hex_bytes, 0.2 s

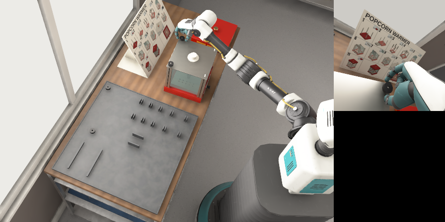R 188 1346 1253, -1 100 1, -77 -2 64, 15, tips 6 27 125, 25 69 125, 7 45 70, -10 42 62, -22 41 56. Base. Camera 1583, 7 86 51, 100 -8 0

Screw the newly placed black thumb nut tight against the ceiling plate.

800800800800800800F697FC8407FD8157C87FC800800800800800800800800800800800800
